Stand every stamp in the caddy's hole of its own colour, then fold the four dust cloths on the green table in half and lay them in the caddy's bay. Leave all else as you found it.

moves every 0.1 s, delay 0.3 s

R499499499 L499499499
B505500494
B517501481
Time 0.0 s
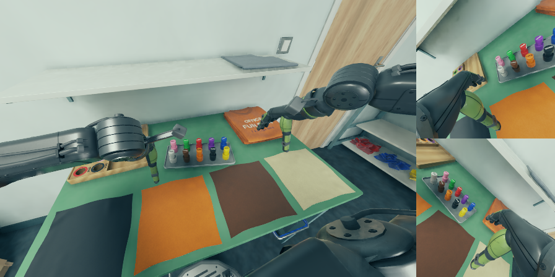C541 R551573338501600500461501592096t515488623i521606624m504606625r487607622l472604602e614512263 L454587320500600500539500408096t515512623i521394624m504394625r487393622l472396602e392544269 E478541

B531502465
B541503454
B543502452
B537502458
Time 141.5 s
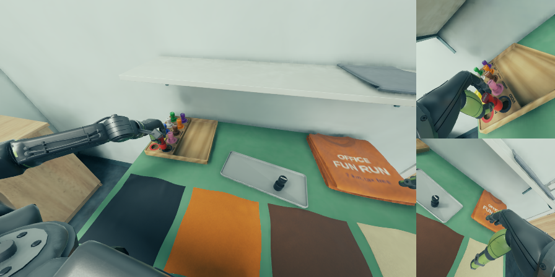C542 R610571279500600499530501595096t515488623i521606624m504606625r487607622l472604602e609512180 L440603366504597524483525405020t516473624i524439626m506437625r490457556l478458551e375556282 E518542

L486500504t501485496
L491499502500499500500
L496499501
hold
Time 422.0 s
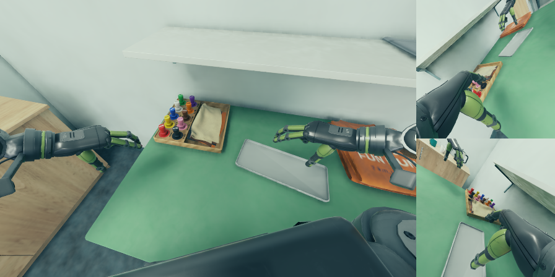C550 R563586311474595519424468556096t515488623i524605624m506606625r490541566l479539559e626539223 L433586305522596516423527443096t515512623i524394624m506394625r490459566l479461559e365554221 E488550

hold
hold
hold
hold
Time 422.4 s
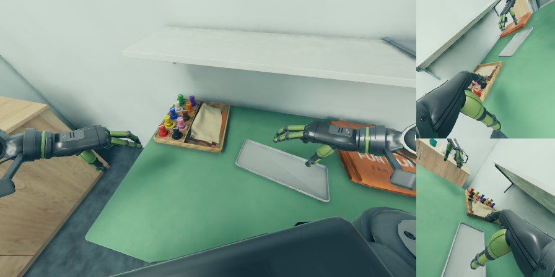C550 R563586311474595519424468556096t515488623i524605624m506606625r490541566l479539559e626539223 L433586305522596516423527443096t515512623i524394624m506394625r490459566l479461559e365554221 E488550

done
